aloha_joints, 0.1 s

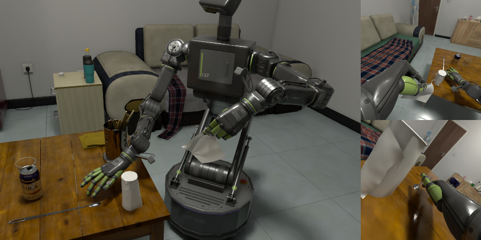R joints 33 10 -30 63 -24 -50 61, 669 -216 569, 35 -12 -93, 86 -34 37, 0, tips 56 104 75, 22 114 121, 4 124 122, -18 145 97, -40 123 85. L joints 82 46 -71 82 99 -52 35, 603 132 884, -11 -64 -76, -98 18 -1, 0, tips 15 -39 125, 18 -52 126, 6 -45 63, -10 -43 56, -22 -42 51. Torso joints 228. Camera 1427 360 1323, -84 -33 -43, -39 92 5
[1.436, 0.796, -1.237, 1.433, 1.720, -0.904, 0.603, 0.00, 0.015, -0.039, 0.125, 0.018, -0.052, 0.126, 0.006, -0.045, 0.063, -0.010, -0.043, 0.056, -0.022, -0.042, 0.051, 0.584, 0.179, -0.517, 1.098, -0.426, -0.864, 1.068, 0.00, 0.056, 0.104, 0.075, 0.022, 0.114, 0.121, 0.004, 0.124, 0.122, -0.018, 0.145, 0.097, -0.040, 0.123, 0.085, 0.228]

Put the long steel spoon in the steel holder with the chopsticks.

[1.436, 0.796, -1.237, 1.433, 1.720, -0.904, 0.603, 0.00, 0.016, -0.052, 0.121, 0.019, -0.041, 0.122, 0.006, -0.045, 0.063, -0.010, -0.043, 0.056, -0.021, -0.041, 0.051, 0.649, 0.149, -0.518, 0.967, -0.434, -0.799, 1.079, 0.00, 0.056, 0.104, 0.075, 0.022, 0.116, 0.121, 0.004, 0.124, 0.122, -0.018, 0.145, 0.097, -0.039, 0.123, 0.085, 0.228]
